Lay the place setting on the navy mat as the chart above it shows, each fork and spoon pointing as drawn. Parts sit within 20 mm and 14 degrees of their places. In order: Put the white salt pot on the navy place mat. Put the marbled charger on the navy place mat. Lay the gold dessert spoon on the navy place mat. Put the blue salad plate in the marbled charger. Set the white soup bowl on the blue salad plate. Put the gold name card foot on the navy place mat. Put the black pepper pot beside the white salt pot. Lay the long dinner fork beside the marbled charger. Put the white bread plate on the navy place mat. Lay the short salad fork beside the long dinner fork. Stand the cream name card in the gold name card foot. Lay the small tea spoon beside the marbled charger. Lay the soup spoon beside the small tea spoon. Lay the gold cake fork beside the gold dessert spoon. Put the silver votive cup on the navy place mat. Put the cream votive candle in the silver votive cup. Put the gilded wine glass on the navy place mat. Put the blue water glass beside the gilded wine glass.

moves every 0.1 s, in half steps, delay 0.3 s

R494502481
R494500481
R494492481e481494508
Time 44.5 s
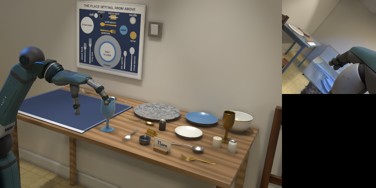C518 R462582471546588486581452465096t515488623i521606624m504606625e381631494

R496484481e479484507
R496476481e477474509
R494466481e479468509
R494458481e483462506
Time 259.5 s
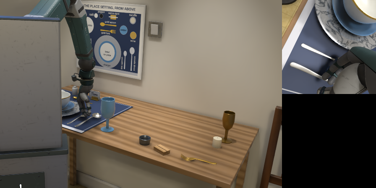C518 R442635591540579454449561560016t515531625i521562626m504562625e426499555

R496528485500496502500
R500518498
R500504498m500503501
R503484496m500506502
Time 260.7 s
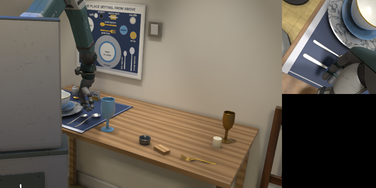C518 R448625590543579457444561556016t515531625i521562626m504563626e426492548

R556490489502512500500
R526494487502506500500
R507500493
hold
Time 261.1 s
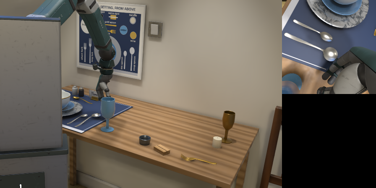C518 R466621597537579451451561562016t515531625i521562626m504562625e435497549

hold
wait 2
R503478496500502502500t500493500i500507500m500507500
R509454493499500504500
R533434480499494504500
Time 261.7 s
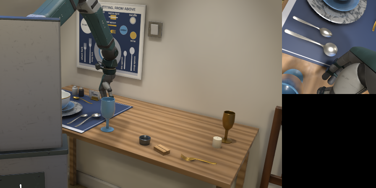C518 R468621596537579451452561563016t515531625i521562626m504562625e437497548

R561428466499488504500
R588448447499484506500
R603476435497482506500
R607494425499478508500
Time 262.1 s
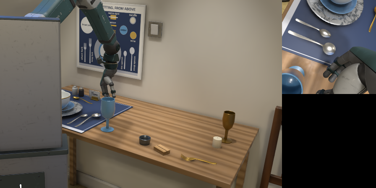C518 R471612594537579451451562561029t515525625i521568626m504569625e436493544

R605502419499474508500
R600502414501472508500
R595502410501472508500
R591502405503472508500
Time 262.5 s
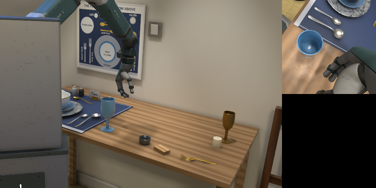C518 R496604579542579455439561551030t515524625i521569626m504569625e448492534

R587502403503472508500
R582504400503474508500
R576508397505476509500
R572518395505480509500
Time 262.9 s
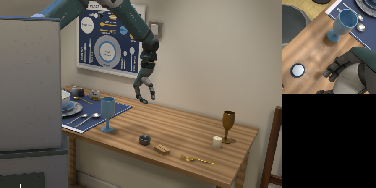C518 R517604559546581465426557536030t515524625i521569626m504569625e458494524

R566530394505482507500
R557550401507484507500
R548572409507484505500
R535594430505488505500
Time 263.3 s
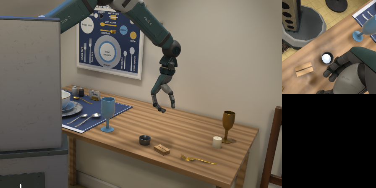C518 R533606538546584473419552525030t515524625i521569626m504569625e466498516

R522604454506492503500
R511590481
R502562498
R497534504
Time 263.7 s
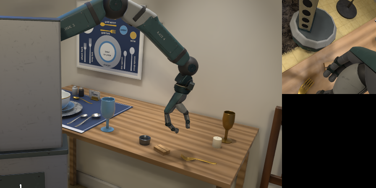C518 R544620518545587481414548517030t515524625i521569626m504569625e476509507

hold
hold
hold
hold
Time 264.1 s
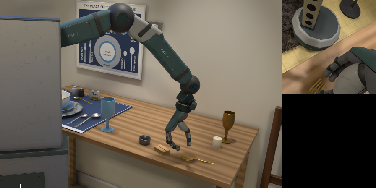C518 R545634515545588483413548515030t515524625i521569626m504569625e481518506

R501524506
R501546508
R499548508
R497534506
R497518504
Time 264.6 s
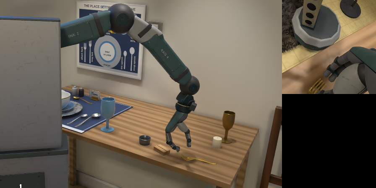C518 R545637515545587483414548515030t515524625i521569626m504569625e482522507

R499508504
Rm500501501
hold
Rt500506500i500495500m500497501
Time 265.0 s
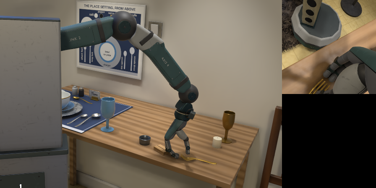C518 R545642515545587482414548515029t515524625i521568625m504569625e483524507

R499506504m500496501
R499508504t500506500i500495500m500496500
R499508504t500505500i500495500m500495500
Rt500505500i500495500m500496501
R501506504t500505500i500495500m500496501
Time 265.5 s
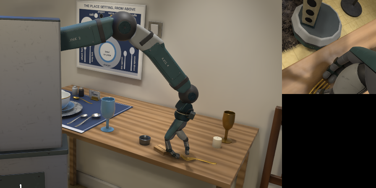C518 R545643515545587482414548515022t515528625i521565625m504565625e483525507

R501506504t500505500i500495500m500496500
R499506504t500505500i500494500m500495500
R499506504t500505500i500494500m500496500
R499506504t500505500i500495500m500496501
